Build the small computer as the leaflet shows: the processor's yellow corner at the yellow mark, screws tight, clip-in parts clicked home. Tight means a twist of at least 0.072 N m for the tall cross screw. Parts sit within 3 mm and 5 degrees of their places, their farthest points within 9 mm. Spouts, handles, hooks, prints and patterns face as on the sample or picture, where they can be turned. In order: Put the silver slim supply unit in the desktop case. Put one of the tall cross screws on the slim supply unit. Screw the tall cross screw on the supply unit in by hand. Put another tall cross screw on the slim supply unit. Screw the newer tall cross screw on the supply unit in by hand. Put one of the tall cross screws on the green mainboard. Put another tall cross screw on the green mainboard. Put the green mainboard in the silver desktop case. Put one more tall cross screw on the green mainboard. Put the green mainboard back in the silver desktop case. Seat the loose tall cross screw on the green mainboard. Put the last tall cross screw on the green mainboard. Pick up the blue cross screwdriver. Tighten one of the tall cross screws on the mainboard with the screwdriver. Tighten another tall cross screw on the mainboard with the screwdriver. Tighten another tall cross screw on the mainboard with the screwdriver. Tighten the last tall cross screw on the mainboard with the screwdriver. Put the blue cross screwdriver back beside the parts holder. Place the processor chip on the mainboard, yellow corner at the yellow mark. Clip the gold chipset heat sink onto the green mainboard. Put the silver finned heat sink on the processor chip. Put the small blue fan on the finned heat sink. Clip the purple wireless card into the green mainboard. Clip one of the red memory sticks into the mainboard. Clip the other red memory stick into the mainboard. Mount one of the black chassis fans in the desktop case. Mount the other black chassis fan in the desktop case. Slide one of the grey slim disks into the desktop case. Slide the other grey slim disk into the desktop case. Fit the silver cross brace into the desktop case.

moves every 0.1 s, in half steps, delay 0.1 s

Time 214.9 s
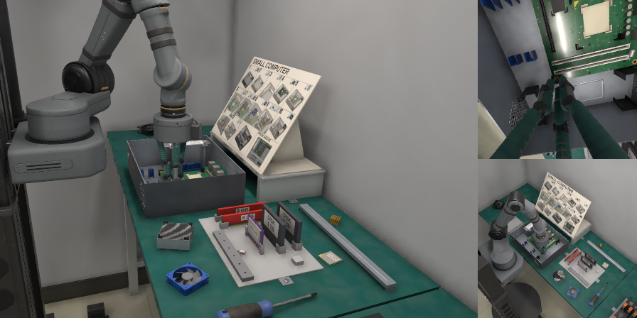C520 R461612492500600500561500579012e437486501

R500498500
hold
hold
R501496502
R501492502
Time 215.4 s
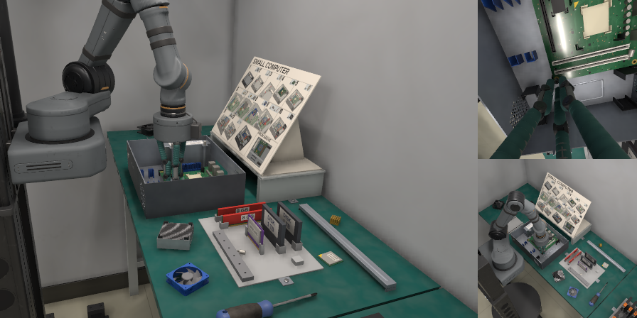C520 R461612492500600500561500579012e436485501

hold
hold
hold
R497504499502500499500
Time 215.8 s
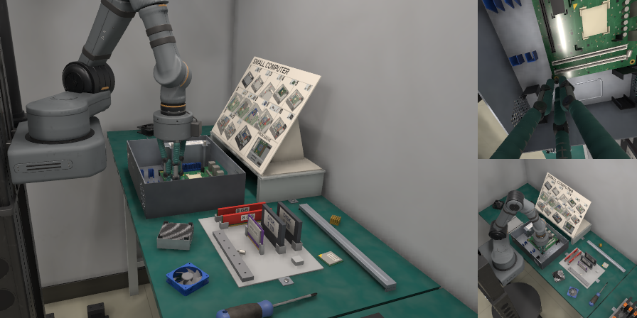C520 R461610492500600500561500579012e436485501

R496508500
hold
hold
hold
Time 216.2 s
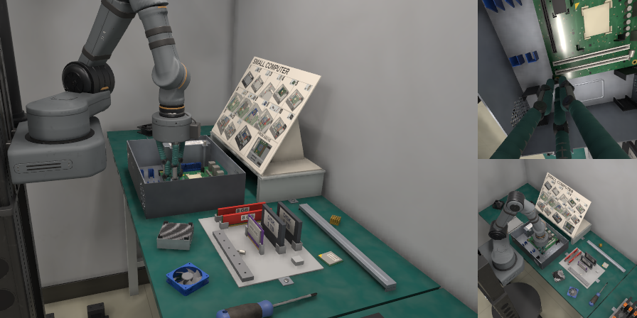C520 R461612492500600501561499579012e436485500

R500502500
hold
R500502500
hold
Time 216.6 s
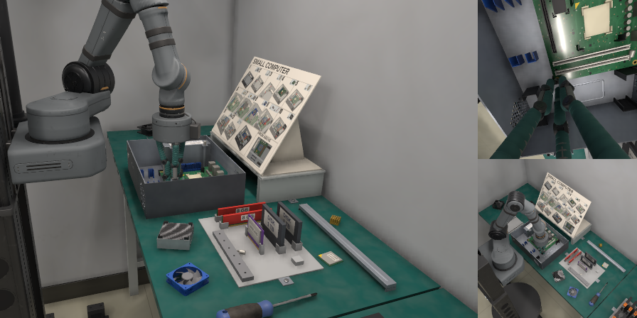C520 R461612492500600501561499579012e436485500

hold
R500502500
R500504500
hold
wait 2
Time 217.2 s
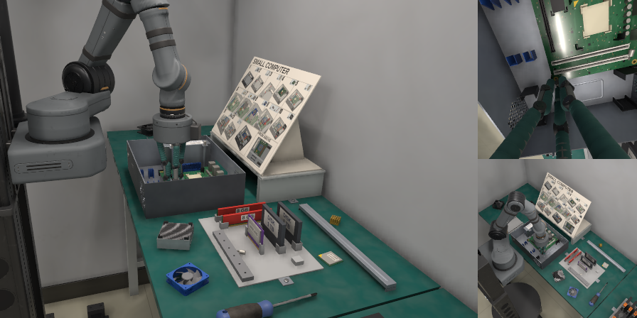C520 R461612492500600501561499579010e437486500

hold
hold
R500502500
hold
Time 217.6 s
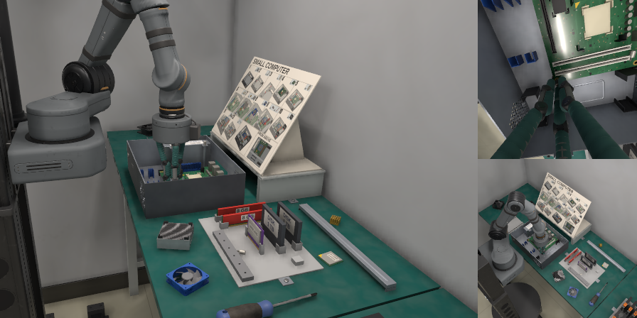C520 R461612492500600501561499579010e437486500

R500502500
hold
hold
hold
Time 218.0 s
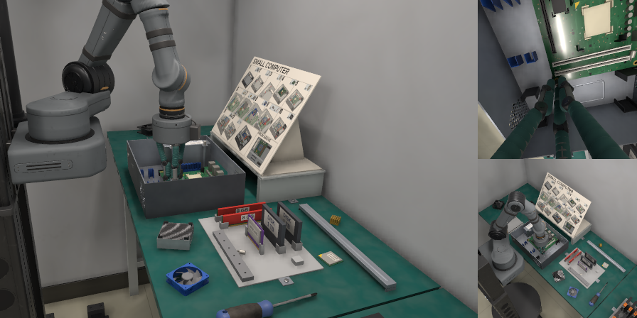C520 R461613492500600501561499579010e437486500

R498498501
hold
hold
R492504501
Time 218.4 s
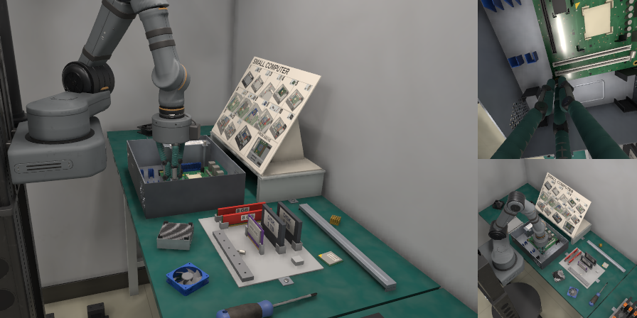C520 R462612492501600500561499579012e436486501

hold
hold
hold
hold
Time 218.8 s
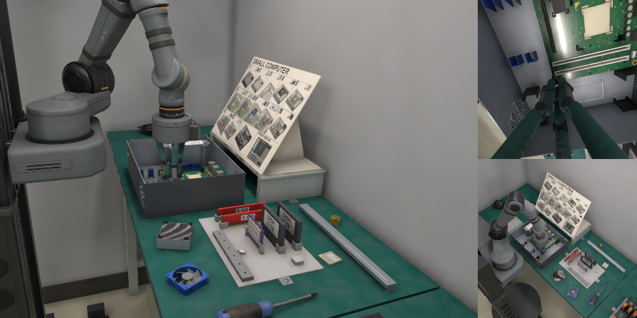C520 R461612492500600501561499579008e436486500

R500498500
R501494497500500500512
R501486497
R501480497
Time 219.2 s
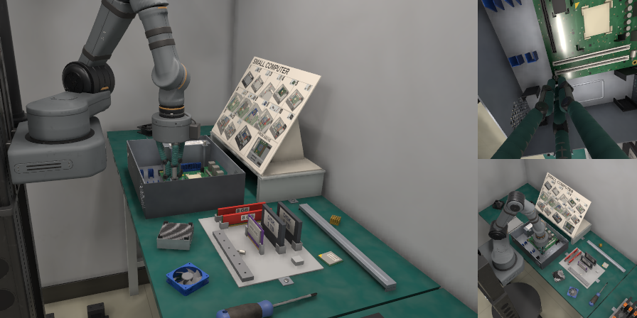C520 R461612492500600501561499579009e436485500

R501478497
R501478497
R502486499
hold
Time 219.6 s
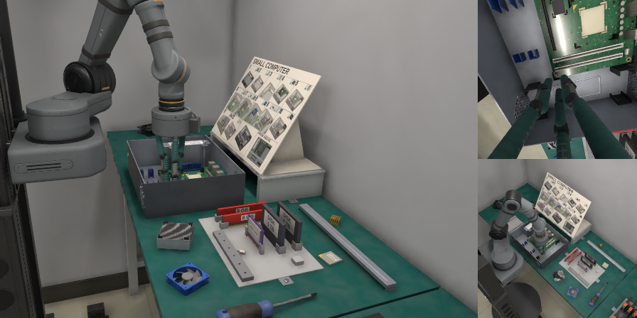C520 R461607491500600501562499579020e433483502

hold
R499504503492500497497
R496508506483500494500e480506525
R494510511477500492500e472512533
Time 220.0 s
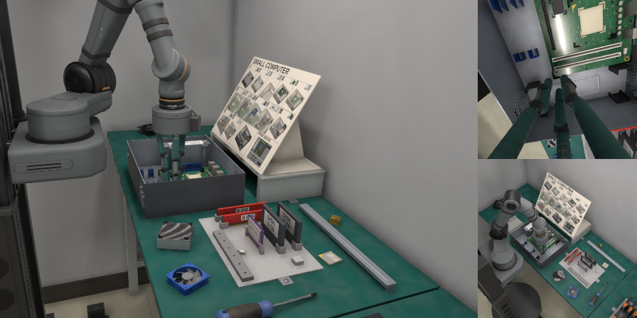C520 R461607491501600499561500579020e432483503

R496510512477500492500e472514533
R497510510477500492500
R499508507480502493500
R498504505
